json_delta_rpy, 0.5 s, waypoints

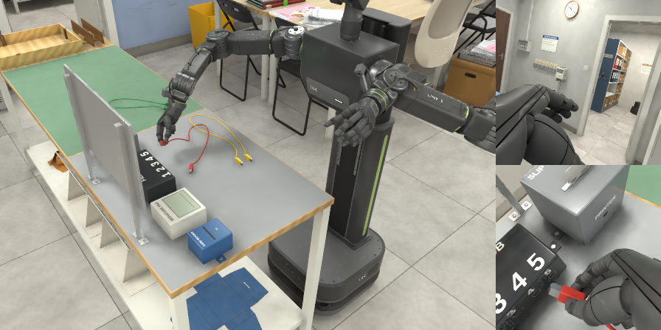R 601 -280 90, 38 65 -66, 33 -76 -56, 10, tips 15 39 103, 18 61 106, 4 63 106, -8 32 49, -18 31 46. L 488 339 398, 81 -35 -46, -52 -79 -32, 81, tips 13 10 103, 18 -89 104, 3 -89 105, -11 -90 102, -24 -88 86. Base. Camera 1154 871 912, -50 -63 -60, -79 62 1

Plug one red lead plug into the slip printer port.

{"right": {"position": {"x": -22.2, "y": -4.2, "z": -15.3}, "rotation": {"roll": 17.6, "pitch": 6.1, "yaw": -6.9}, "grip": 0.00, "thumb": {"thumb_x": 0.6, "thumb_y": 7.3, "thumb_z": -3.2}, "index": {"index_x": -0.3, "index_y": -7.4, "index_z": -2.1}, "middle": {"middle_x": -0.1, "middle_y": -0.9, "middle_z": -0.1}, "ring": {"ring_x": -0.1, "ring_y": 0.0, "ring_z": 0.1}, "little": {"little_x": 0.2, "little_y": 0.1, "little_z": 0.0}}, "left": {"position": {"x": -0.1, "y": 0.1, "z": 0.0}}, "base": {"forward": 0.1, "left": 0.0, "turn_left": 0.0}}
